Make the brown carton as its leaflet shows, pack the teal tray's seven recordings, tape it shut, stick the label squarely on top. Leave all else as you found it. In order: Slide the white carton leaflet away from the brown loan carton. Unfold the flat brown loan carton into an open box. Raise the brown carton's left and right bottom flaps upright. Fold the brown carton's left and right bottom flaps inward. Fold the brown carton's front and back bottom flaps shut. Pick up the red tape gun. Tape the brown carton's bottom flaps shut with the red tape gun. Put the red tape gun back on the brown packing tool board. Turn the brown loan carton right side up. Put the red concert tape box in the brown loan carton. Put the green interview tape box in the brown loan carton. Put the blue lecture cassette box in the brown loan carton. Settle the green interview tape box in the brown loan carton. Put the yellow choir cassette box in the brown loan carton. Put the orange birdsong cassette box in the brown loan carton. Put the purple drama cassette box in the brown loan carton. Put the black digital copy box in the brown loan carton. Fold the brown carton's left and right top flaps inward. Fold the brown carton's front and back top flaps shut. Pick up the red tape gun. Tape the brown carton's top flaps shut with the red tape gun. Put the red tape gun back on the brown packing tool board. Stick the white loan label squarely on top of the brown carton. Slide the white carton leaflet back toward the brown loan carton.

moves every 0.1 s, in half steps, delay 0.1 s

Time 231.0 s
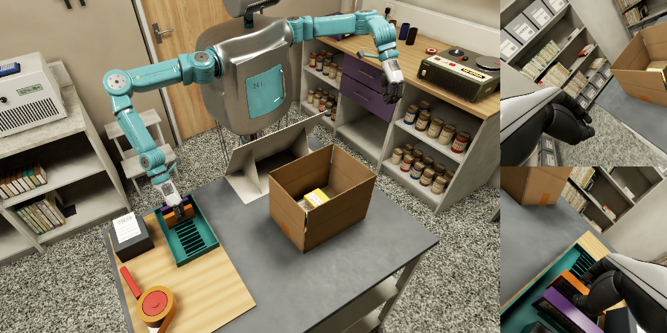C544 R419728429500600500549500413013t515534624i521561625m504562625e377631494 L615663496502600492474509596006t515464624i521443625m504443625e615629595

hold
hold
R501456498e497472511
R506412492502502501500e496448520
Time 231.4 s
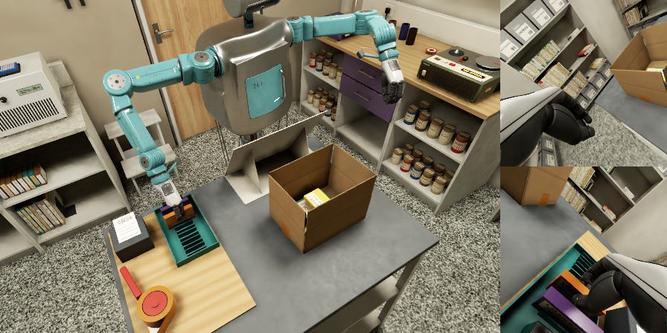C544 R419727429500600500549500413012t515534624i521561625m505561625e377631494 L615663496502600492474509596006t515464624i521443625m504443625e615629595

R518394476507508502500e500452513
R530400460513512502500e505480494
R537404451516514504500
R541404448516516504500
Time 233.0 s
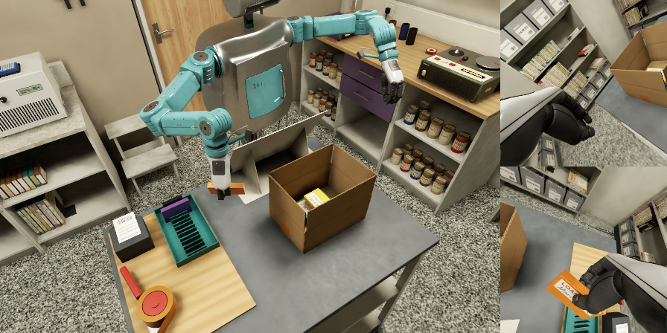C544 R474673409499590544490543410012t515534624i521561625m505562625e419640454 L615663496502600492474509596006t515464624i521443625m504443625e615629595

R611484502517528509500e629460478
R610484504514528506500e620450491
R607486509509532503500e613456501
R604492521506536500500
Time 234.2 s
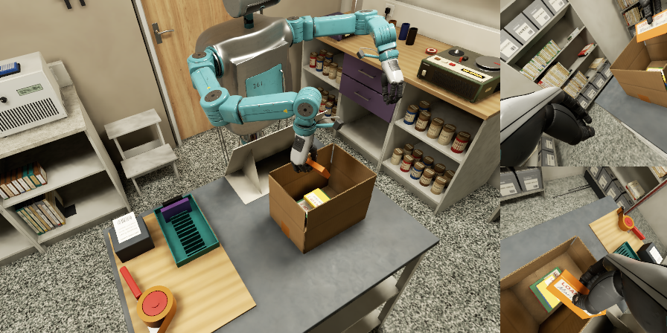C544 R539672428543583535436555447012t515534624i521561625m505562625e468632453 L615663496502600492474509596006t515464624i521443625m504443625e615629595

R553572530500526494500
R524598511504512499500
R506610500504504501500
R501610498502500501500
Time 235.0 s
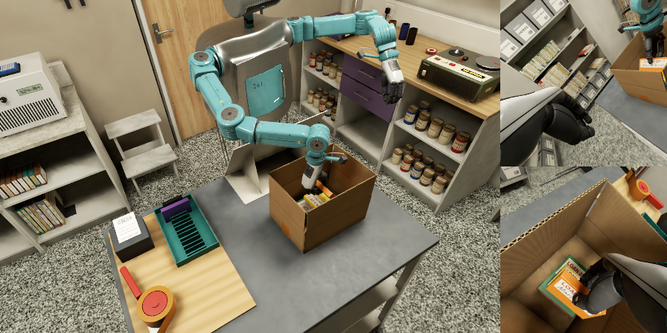C544 R549709433549582529429557458012t515534624i521561625m505562625e476651457 L616663496502600492474509596006t515464624i521443625m504443625e615629595

R497528497500502500500t501503499i500498499m500499500
R493514496t500499500i500501500m500501500
R489508493500500500500t500499500i500501500m501501500
R485510492
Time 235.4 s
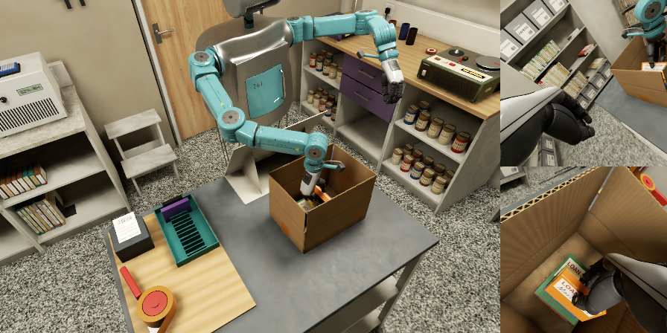C544 R548715432550582529429557459015t515532624i521562625m504563625e476654458 L615663496502600491474509596006t515464624i521443625m504443625e615629595

R485512492m500501500
R485514492t500498500i500502500m500502500
R485518492t500492500i500507500m500508500
R488522493t500495500i500504500m500503500
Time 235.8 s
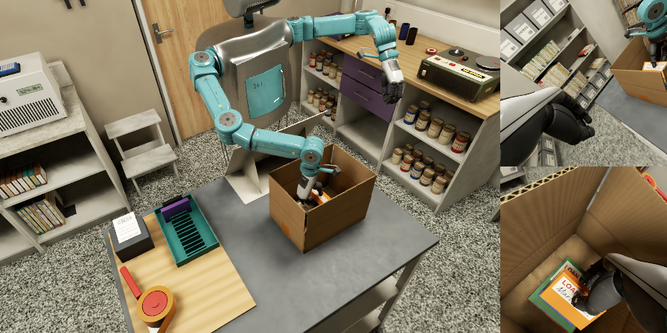C544 R545718431550582529429557459019t515531624i521564626m505565625e473655458 L615663496502600491474509596006t515464624i521443625m504443625e615629595

R492522494t500492500i500507500m500506500
R494520494t500497500i500503500m499502500
R490510495t500497500i500503500m499503500
R488502493
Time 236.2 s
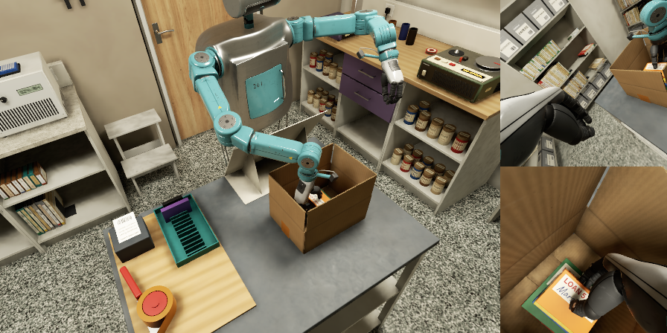C544 R543722429549582529429557459033t515523624i521571626m504571625e472657458 L615663496502600492474509596006t515464624i521443625m504443625e615629595

Rm500501500
R498498499
hold
Rt500499500
hold
R500476500
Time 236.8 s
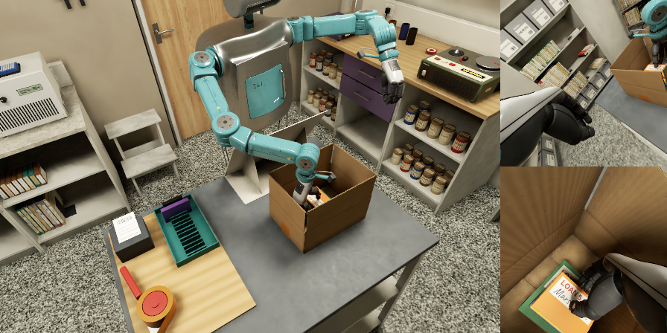C544 R542722429550582529429557459035t515523624i521572626m504572625e471658457 L615663496502600492474509596006t515464624i521443625m504443625e615629595

R502432501
R505396503
R503386503e495444485
R496386499e493442485
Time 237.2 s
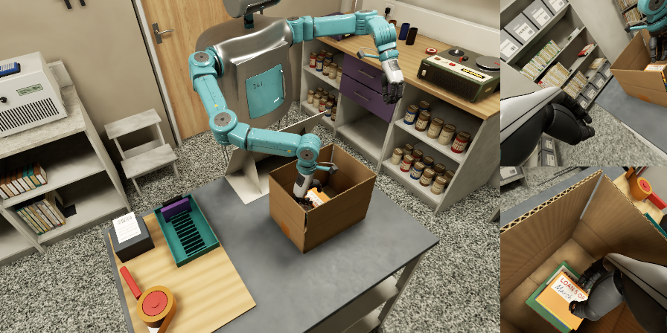C544 R542710429550582528429557459035t515522624i521572626m504572625e470653456 L615663496502600492474509596006t515464624i521443625m504443625e615629595

R486388494e488444487
R466398485496496499500t500504500i500495500m500495500
R444414475489488499500i500496500m500499500
R422438463480482498500t500501500m500498500
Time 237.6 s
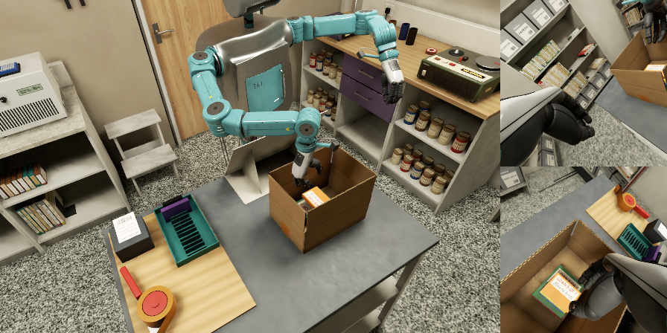C544 R539687428550582528430557457034t515523624i521571626m504571625e466642452 L616663496502600491474509596006t515464624i521443625m504443625e615629595

R408462457474476497500t500501500i500498500m500499500
R400480453470472497500t501506499i500494499m500496499
R398486454468470497500t500499500i500499500m500499500
R397490456470468499500t500505499i500497499m500498499e382494511
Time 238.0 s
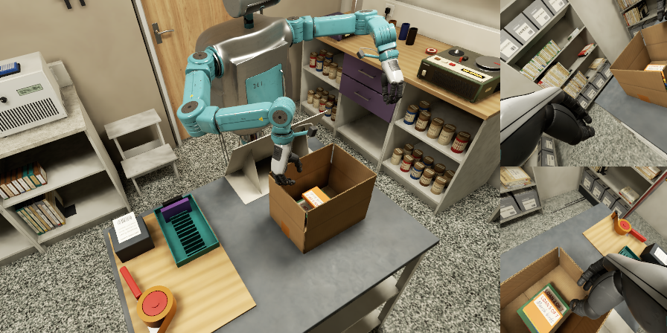C544 R521678419547586520439549437026t515526624i521566625m504568625e446639449 L615663496502600491474509596006t515464624i521443625m504443625e615629595

R396496460473466502500t500499500i500503500m500500501e386490518
R394504467476464505500t500499500
R392514474480460508500t500498501
R392522482481456512500
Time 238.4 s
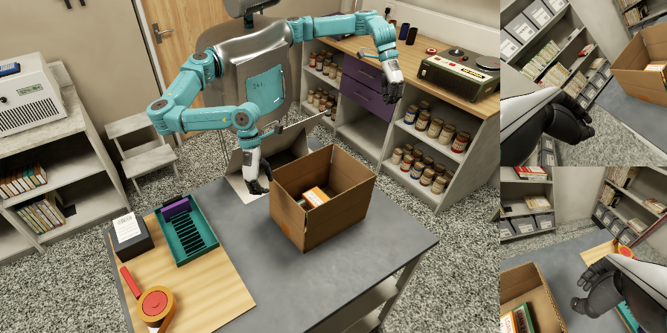C544 R499677411542590514457533416025t515527623i521567625m504567626e422638453 L615663496502600492474509596006t515464624i521443625m504443625e615630595

R392530489483456513500
R393532493486456515500
R395534492486454517500
R395534492486454517500
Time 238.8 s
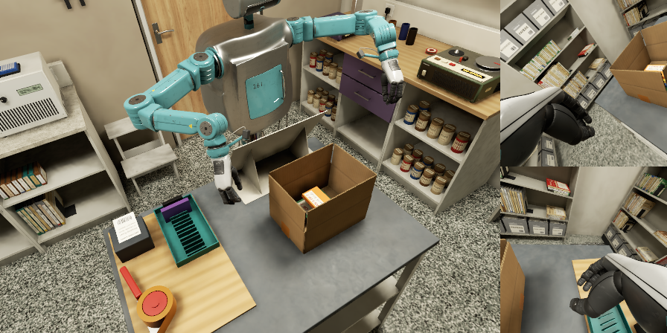C544 R476682408530595514483519403026t515526624i521567625m504567626e402637463 L615663496502600491474509596006t515464624i521443625m504443625e615630595

R394534495486454517500
R394534495486456517500
R394534496486456517500
R397536506488458516500
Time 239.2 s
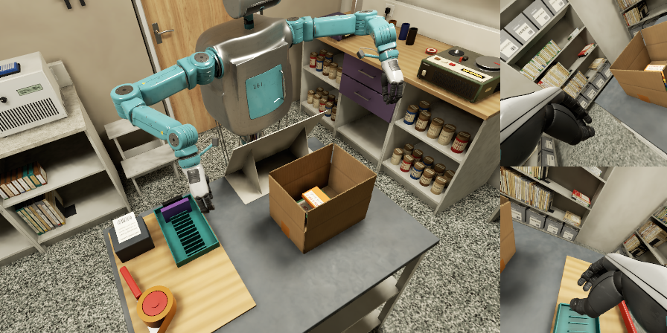C544 R454690407514598511514509401026t515526624i521567625m504567626e389634475 L615663496502600491474509596006t515464624i521443625m504443625e615630595

R401542524489462514500
R411546546490470509500
R426550566491480505500
R436552580494486502500e465476571
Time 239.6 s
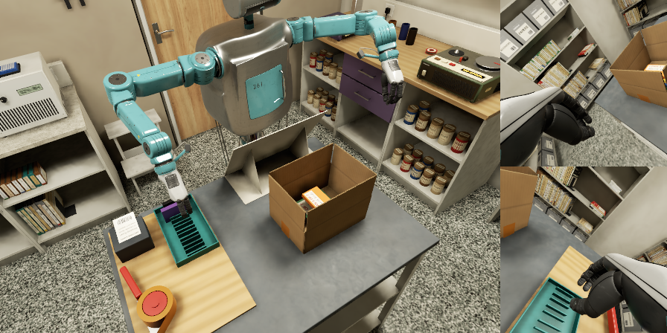C544 R433698411502600505539504408026t515526624i521567625m504567626e381629487 L615663496502600491474509596006t515464624i521443625m504443625e615630595

R442552584496490501500
R442552584496490501500
R443552586499490502500
R456540568498494501500
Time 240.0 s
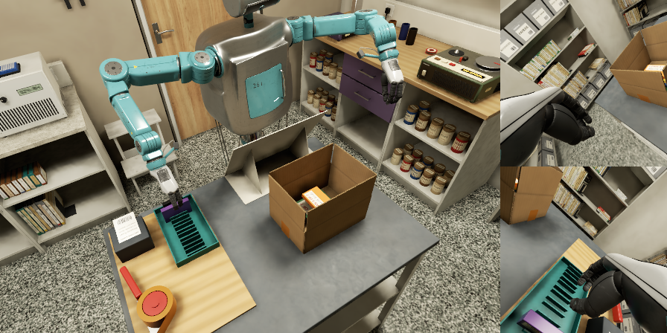C544 R420709428500600501547500412026t515526624i521567625m504567626e375624501 L615663496502600491474509596006t515464624i521443625m504443625e615629595

R479520535
hold
hold
hold
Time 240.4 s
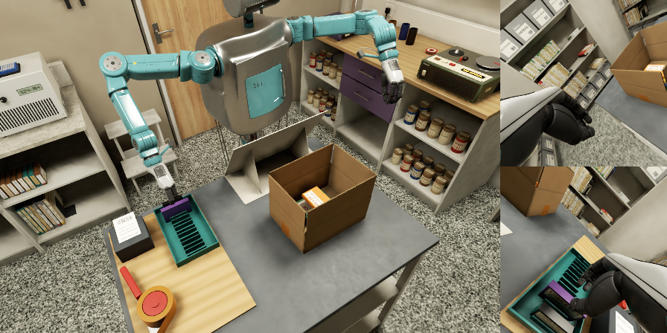C544 R414714437500600499549499413026t515526624i521567625m504567626e374621507 L615663496502600491474509596006t515464624i521443625m504443625e615629595

R499534498
R499566498
R499572498500498500500
R500554500
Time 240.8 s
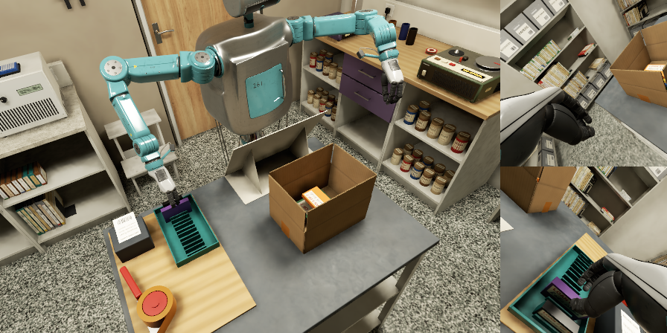C544 R414721437500600500549500413026t515526624i521567625m504567626e374626504 L615663497502600491474509596006t515464624i521443625m504443625e615629595

R501528502
hold
hold
Rt500503500i500498500m500496499
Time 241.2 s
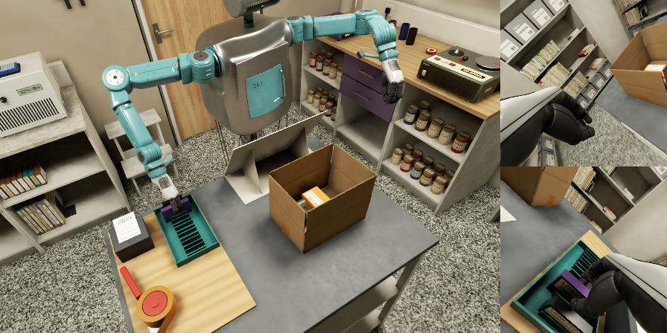C544 R415728437500600500550500413026t515526624i521567625m504567626e374631502 L615663496502600491474509596006t515464624i521443625m504443625e615629595

Rt500505500i500496500m500494499
Rt500505500i500496500m500494500
Rt500504500i500496500m500495500
Rt500504500i500496500m500495500
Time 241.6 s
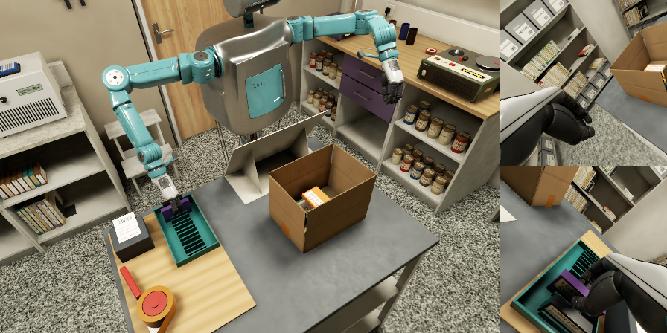C544 R414728437500600500550500413018t515531624i521564625m504562625e374631502 L615663496502600492474509596006t515464624i521443625m504443625e615629595

Rt500499500i500496500m500500499
R500502500i500495500
Rt500504499i500499499m500498499
Rt501512497i500496498m500495499
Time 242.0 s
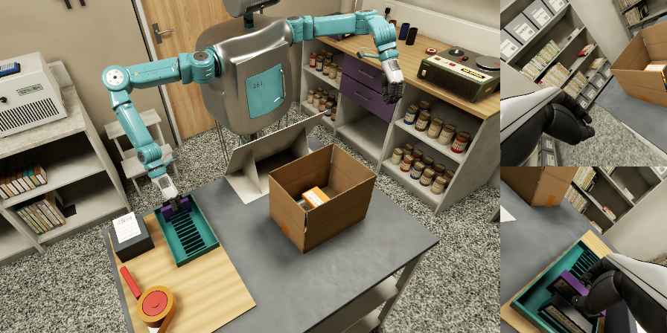C544 R415728437500600500550499413015t515531625i521561625m504561625e374631502 L615663496502600492474509596006t515464624i521443625m504443625e615629595

Rt501518495i499493497m500494499
Ri499491497m500494498
Rm501493497
hold
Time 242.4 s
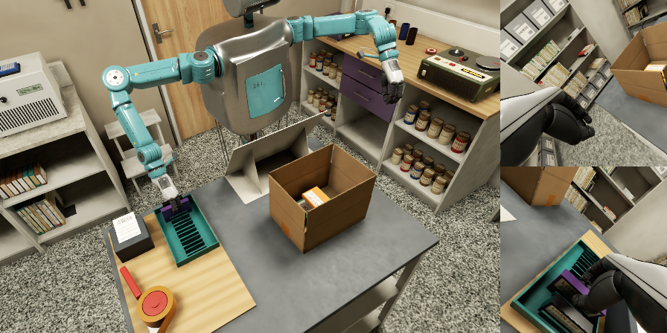C544 R415728437500600500550500413012t515533624i521560625m504560626e374631502 L615663496502600492474509596006t515464624i521443625m504443625e615629595

hold
R501454498502502501500e499470511
R505410490502504501500
R519394473507510502500
R532402455513516502500
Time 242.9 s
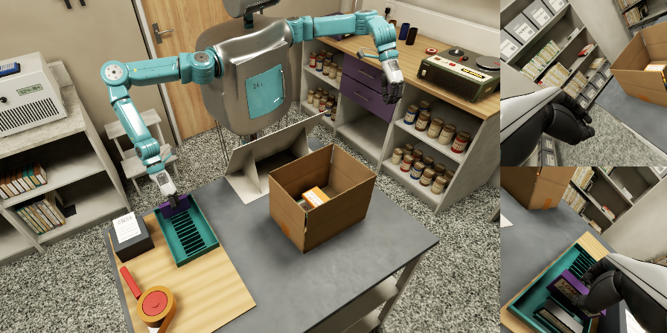C544 R415719436500600501549501413012t515533624i521560625m505560625e374626504 L615663496502600492474509596006t515464624i521443625m504443625e615629595

R541408442518520503500
R542410439518522503500
R545408441518522503500
R547410442516522506500
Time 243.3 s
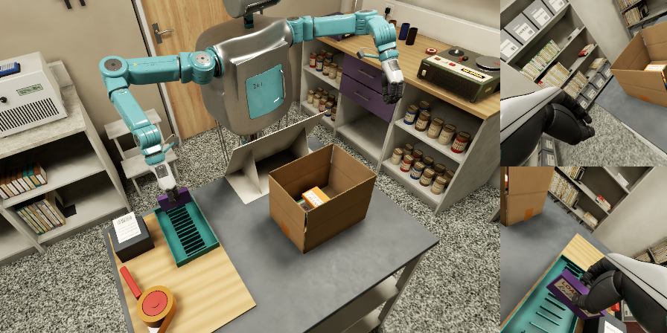C544 R422700426498599512537511408012t515533624i521560625m505560625e376623498 L615663496502600492474509596006t515464624i521443625m504443625e615629595

R562420448516522506500
R576430454516520506500
R590446466516518506500
R602462478515516508500
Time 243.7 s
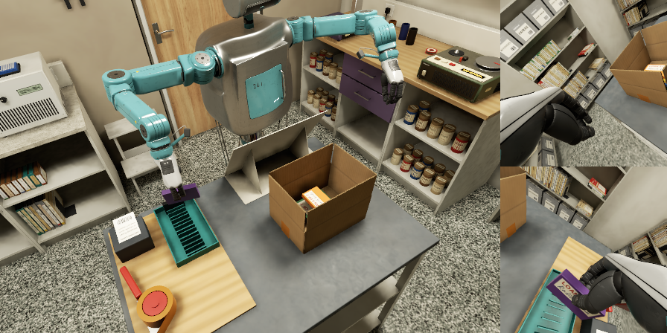C544 R434683415498597524522524405012t515533624i521560625m505560625e383628483 L615663496502600492474509596006t515464624i521443625m504443625e615629595

R610474485513512509500
R614480489511510507500e595534419
R614482491511512507500
R613480493511512507500
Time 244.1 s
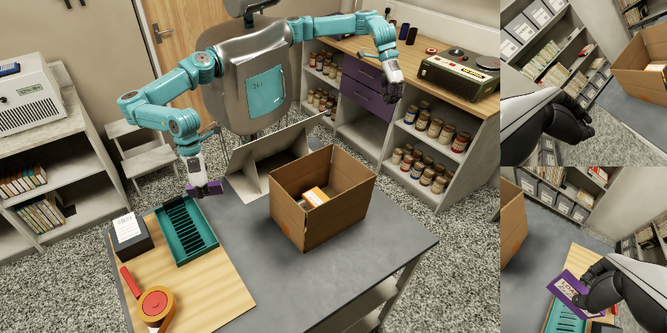C544 R456676412496594534511534407012t515533624i521560625m505560625e401637464 L615663496502600492474509596006t515464624i521443625m504443625e615629595

R613482493512510507500
R614482491512510507500
R615482492512510507500
R613484495511512507500
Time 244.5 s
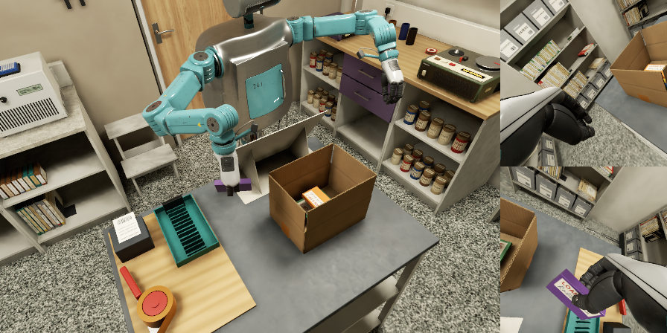C544 R480672410495590543502543410012t515533624i521560625m505560625e425639452 L615663496502600492474509596006t515464624i521443625m504443625e615629595

R613486499510518505500
R611490508509526502500e615476501
R604496525505538496500e581478507
R595502538502550493500e557488508
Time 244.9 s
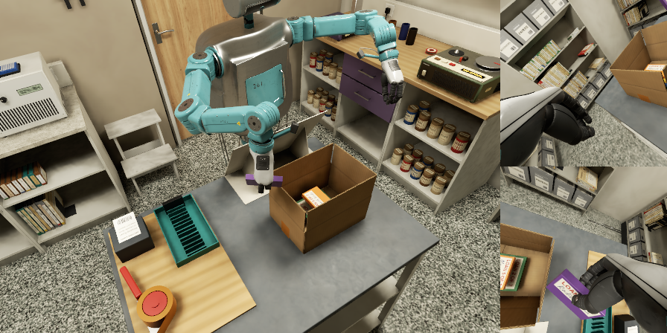C544 R500669410497587550491549414012t515533624i521560625m505560625e451635449 L615663496502600492474509596006t515464624i521443625m504443625e615629595

R587506547500556492500e538494507
R582508550499560490500e531498505
R581510553499560490500t502515495i500492498m500492497e527496506
R581512553499560490500e534502509
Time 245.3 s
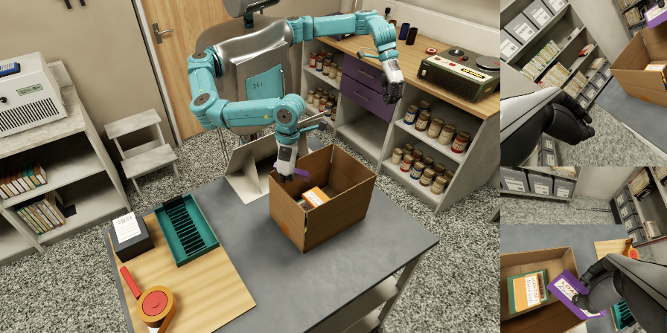C544 R523670419522585547460552425012t515533624i521560625m505560625e461633451 L615663496502600492474509596006t515464624i521443625m504443625e615629595

R581512555499560490500e541508511
R581520553501558489500
R564550539502546493500
R542582523505532496500
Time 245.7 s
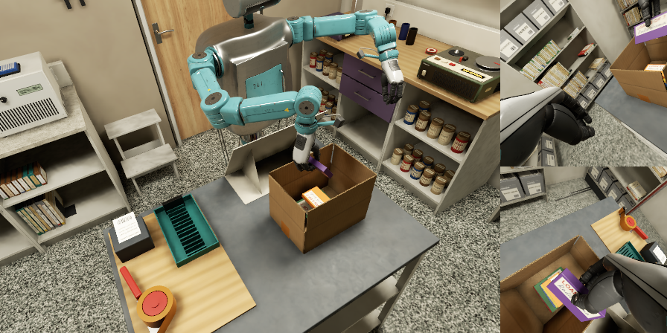C544 R541673429545583532436555447012t517533624i521560625m504559625e469635453 L615663496502600492474509596006t515464624i521443625m504443625e615629595

R521604508506516500500
R508610500505506503500
R501608498502500501500
R499598498
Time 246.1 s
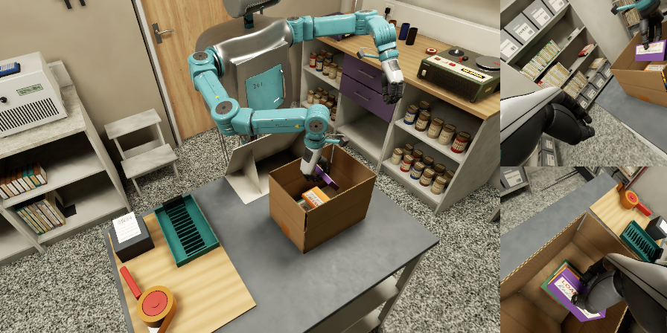C544 R547692432550582528429557459012t517533624i521560625m504559625e474645456 L615663496502600492474509596006t515464624i521443625m504443625e615629595

R498576501e499526504
R498552501t500511497i499494498m500494498e501516504
R494528495t500504499i500498499m500498499
R493516496t500499500i500501500m500501500
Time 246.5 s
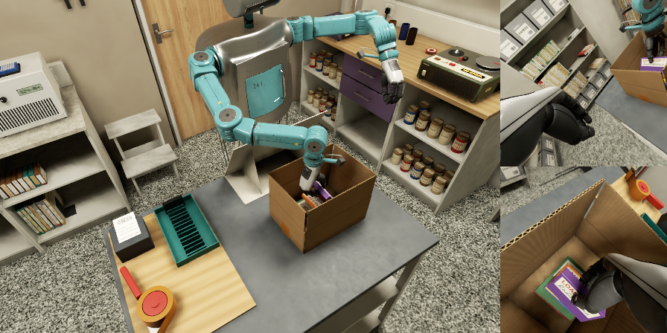C544 R547709432550582529429557459012t517533624i521561625m504559625e474652457 L615663496502600492474509596006t515464624i521443625m504443625e615629595

R488508493t500499500m500501500
R485508492t500501500
R484512490t500500499i500501500
R486516489t500498500i500502500m500502500
